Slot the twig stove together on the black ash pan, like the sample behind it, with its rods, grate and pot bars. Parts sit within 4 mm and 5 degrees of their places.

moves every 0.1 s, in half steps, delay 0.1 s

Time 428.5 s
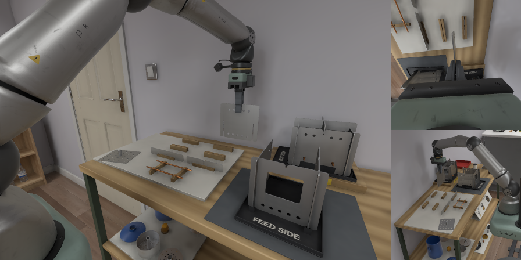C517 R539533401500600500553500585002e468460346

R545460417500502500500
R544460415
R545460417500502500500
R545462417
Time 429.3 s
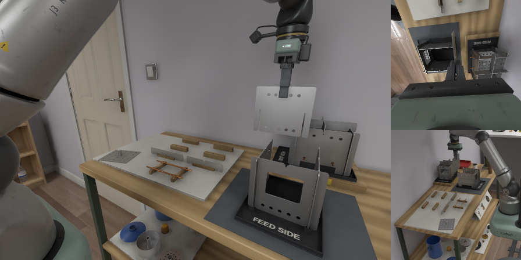C517 R557517366500600501555499584002e474454330

R522516458498502501500
R510514481498502501500
hold
hold
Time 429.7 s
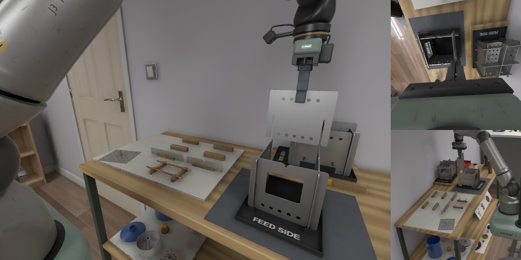C517 R562519355500600500556500583002e477455327

R500498500
R502500499
R502504499
R502508499502500499500
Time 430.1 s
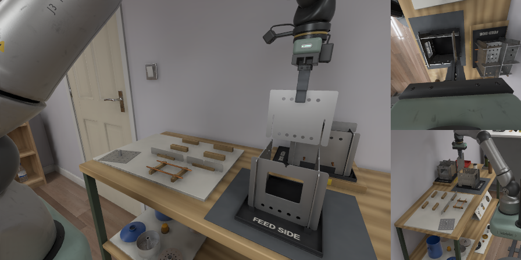C517 R563519355500600500556500583002e477455327

R500514500
R500518500
R499534503
R500548500
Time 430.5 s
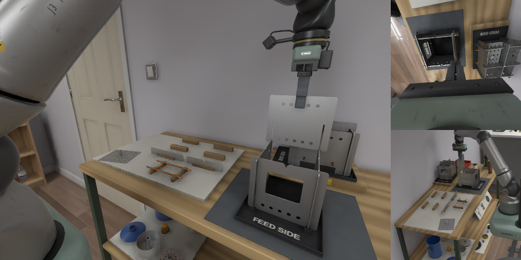C517 R563523355501600500556499583002e477455327

R500560500
R500566500
R498568501
R499566498
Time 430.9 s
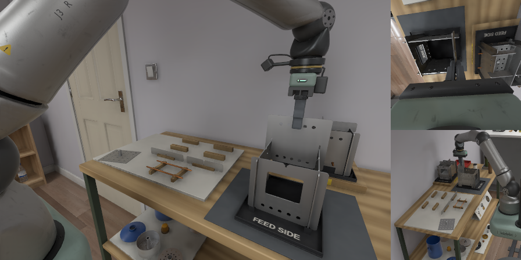C517 R563537355500600500556500583002e478457328

R500566500
R500560500
R498542501
R500524500
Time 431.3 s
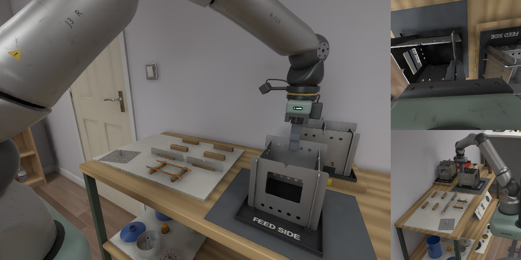C517 R563550355500600500556500583002e482460330

R500510500
hold
hold
R500500500500500500515
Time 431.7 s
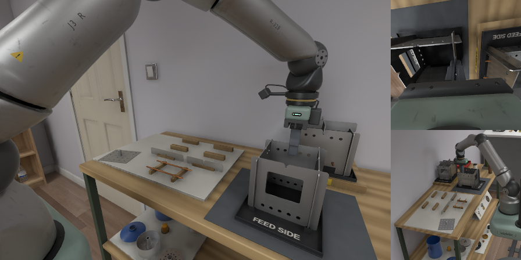C517 R563554355501600500556500583002e482461330

hold
hold
hold
hold
hold
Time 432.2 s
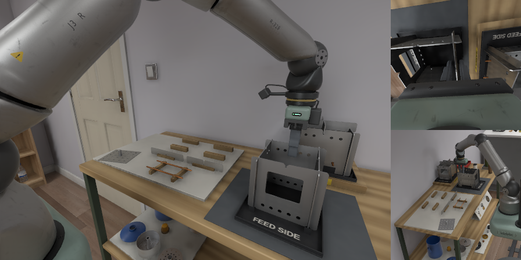C517 R563554355501600500556500583017e482461330

R500476500
R498452501
R486442503496500493500
R473448509490500487503
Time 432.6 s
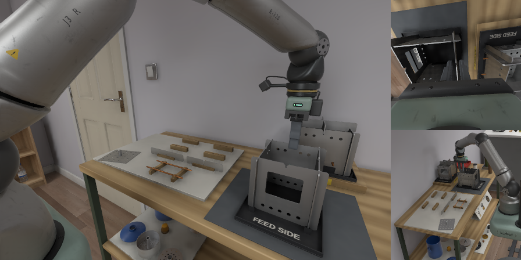C517 R563548355501600500556499583017e481459329

R445468520488500484500e427458514
R422494529490498483500e417456515
R409510534489498485500
R408518532490500487500
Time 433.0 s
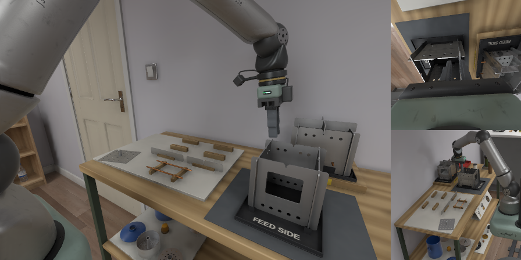C517 R549542360514599492555499583020e466450331

R408524532491500489500
R408524532491498489500
R410524533490498487500
R410524533492498486500
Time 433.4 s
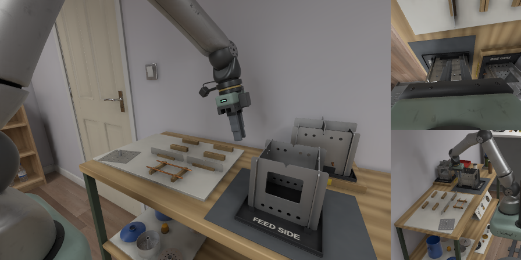C517 R531546367522597487555499584020e452444333

R410526533492498486500
R410524533489500485503
R410524533489500485500
R410524533490500487500
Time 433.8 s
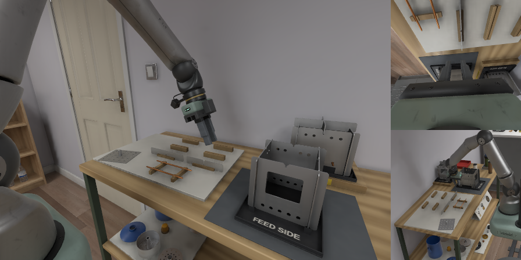C517 R508552375534592479554499584023e440442336

R410526533490500487500
R409526534490498487500e450512533
R409524534494498490500e449514531
R408526532494500490500
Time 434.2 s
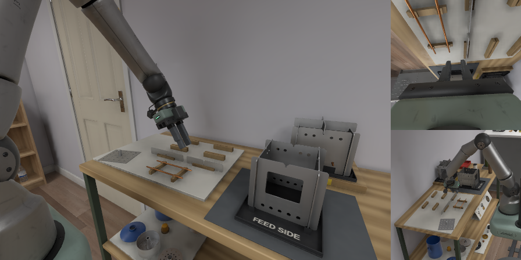C517 R488558383544586474553499585023e430444342

R412530532491500489500
R417532531491498489500
R435532523490498487500
R455528514491500484500
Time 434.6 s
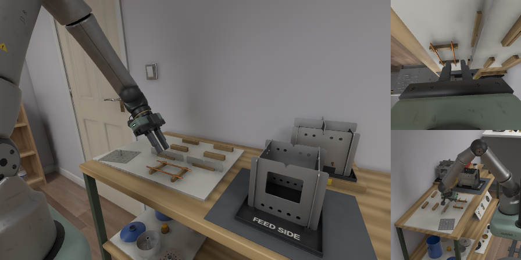C517 R469564389551580469552500586023e419449350

R477518508494500490500
hold
hold
hold
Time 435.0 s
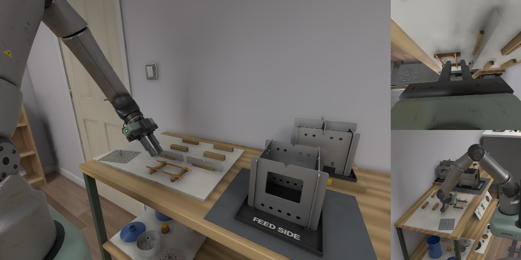C517 R465567391556575466552500586023e413454356

hold
R500518500500500500497
R500534500
R500536500
R502528499
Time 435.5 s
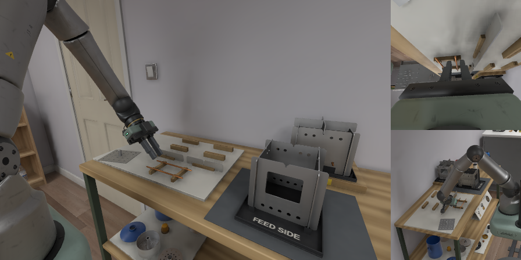C517 R465571391556575466552500585020e413456358

R500516500
hold
R500500500501500502497
R500500500498500501480
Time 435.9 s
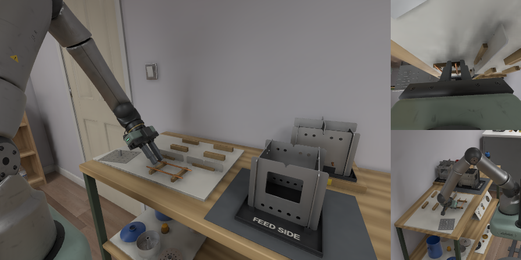C517 R465575391556575466552500586020e413458361

hold
R500500500500500500500
hold
hold
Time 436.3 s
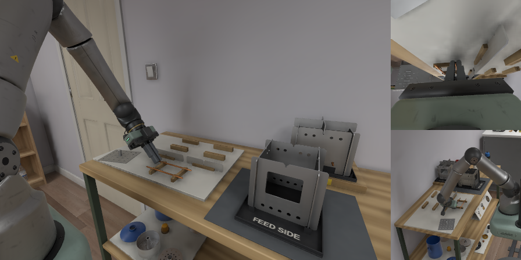C517 R465575391556576466552501586004e413458361

R510478497500498500500
R524458493500496500500
R553466484500494500500
R581484477500494500500
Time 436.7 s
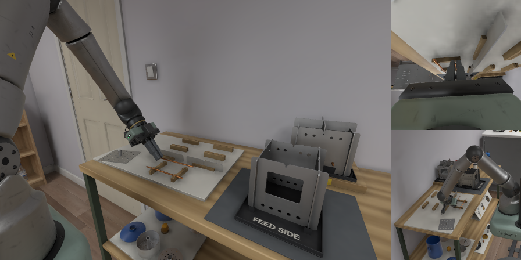C517 R468570390556576467550500586004e414455358

R595494473500494500500
R595496473502494499500
R595498473501494497500e529500502
R593500470499492498500e530502504
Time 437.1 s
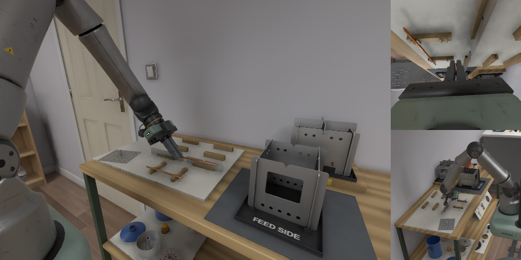C517 R484568385557576469547500588004e422453356

R588508464500492500500e533506506
R582516458500494500500
R564516463
R546510471500498500500
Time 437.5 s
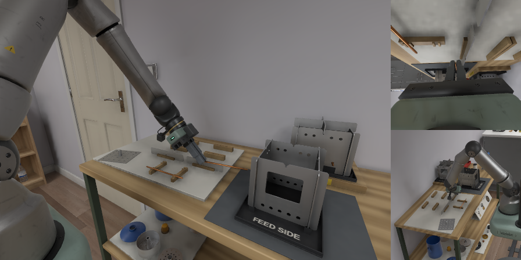C517 R507570376559576472542500591004e430454357

R525504483
hold
hold
hold
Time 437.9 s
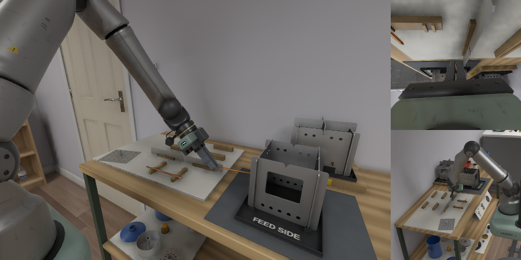C517 R513572372559576473541500591004e433455358

R505500497501498497500
R512500493
R521500488
R532500484
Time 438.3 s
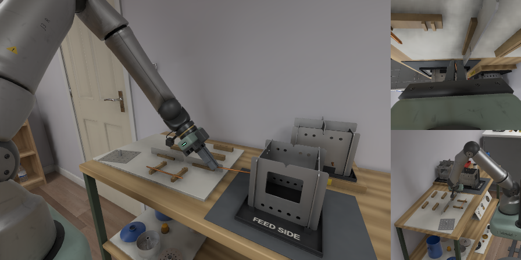C517 R514572372561575474540500592004e433455358

R545500481500502500500
R554500478
R556500482500508500500
R551498489500516500500
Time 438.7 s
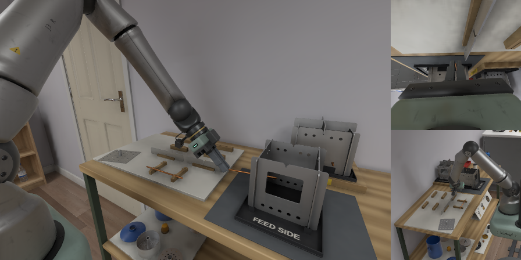C517 R524572368560575473541500591004e438456358

R547500489500518500500
R545500486502516499500
R543500482502514499500
R538500483500510500500
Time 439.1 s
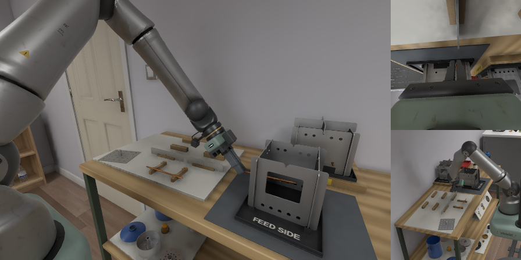C517 R534572365556575466552499585004e447459359

R530500483
R522498485
R522498485
R522500485
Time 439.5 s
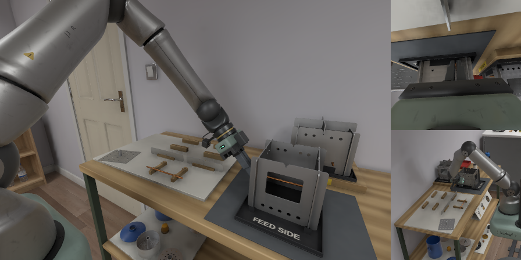C517 R541572361555575464556500583004e453461358

R516500491
hold
hold
hold
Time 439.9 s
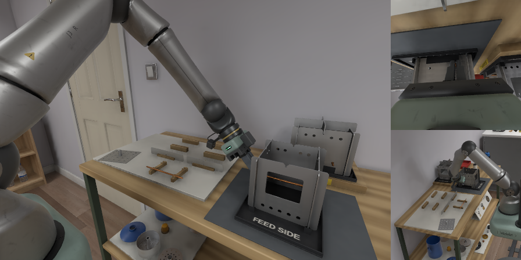C517 R545571359555575464556499583004e455461358

R499500498500502500513
hold
R500500500500500500500
hold
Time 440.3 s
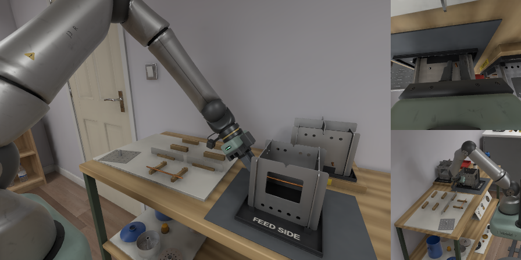C517 R545571359555575463556499583017e455461358

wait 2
R480492514
R459482526500500500503
R439476535
R427476537500498500500
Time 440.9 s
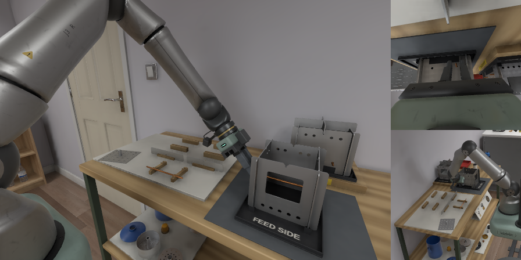C517 R540570361555575464556499583020e452459357

R414480535
R407484530500498500500e439478491
R402490526
R400492523
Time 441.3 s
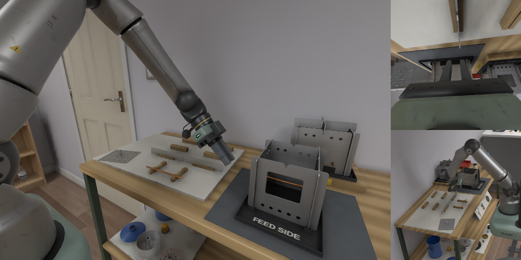C517 R525565368555575464555499584020e439454355

R400496518498498501500
R399498516498498501503
R399500516
R399502516
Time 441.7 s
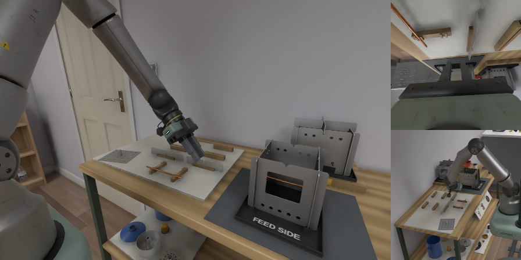C517 R502564373556575465554499584021e428450352

R398500515
R398502515501498502500
R400506514
R405508515498498501500
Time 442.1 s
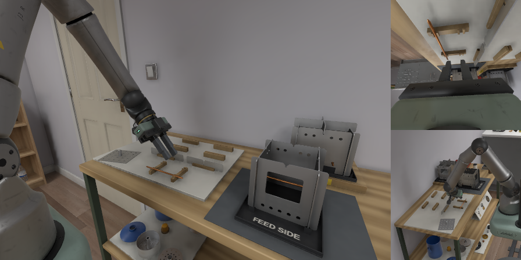C517 R477564377556575466553499585023e419448348

R422514512
R445520508
R474514503
hold
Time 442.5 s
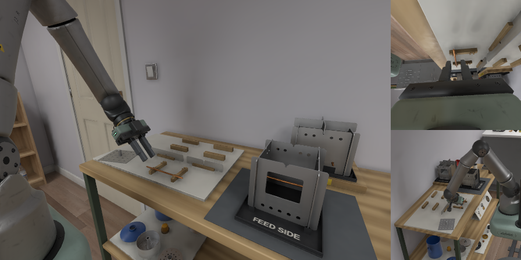C517 R459567380556575466552500585023e413449349

R500500500
hold
R501502502500498500497
R503518501e489510513
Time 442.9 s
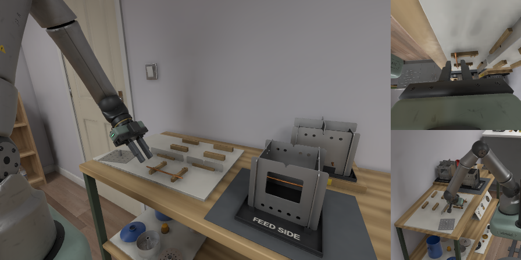C517 R458568380556575466552500585023e413449350

R502532499
R500534500
R500528500
R500516500
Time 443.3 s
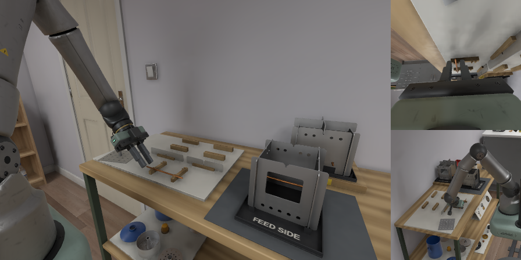C517 R459573380556575466551500586020e411452354

hold
hold
R500500500500500500480
hold
